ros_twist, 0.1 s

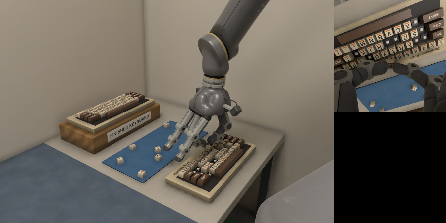R 527 -99 66, 1 7 -100, 6 100 7, 9, tips 0 -17 158, 30 113 166, 0 15 160, -30 114 166. Camera -16 405 497, 76 -51 -41, -56 -83 0

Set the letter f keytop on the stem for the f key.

twist: {linear: {x: -0.112, y: 0.043, z: -0.031}, angular: {x: 0.04, y: -0.07, z: 1.02}}
gripper: {position: 0.005}
thumb: {thumb_x: 0.000, thumb_y: 0.000, thumb_z: 0.000}
index: {index_x: 0.000, index_y: 0.000, index_z: 0.000}
middle: {middle_x: 0.000, middle_y: 0.000, middle_z: 0.000}
ring: {ring_x: 0.000, ring_y: 0.000, ring_z: 0.000}
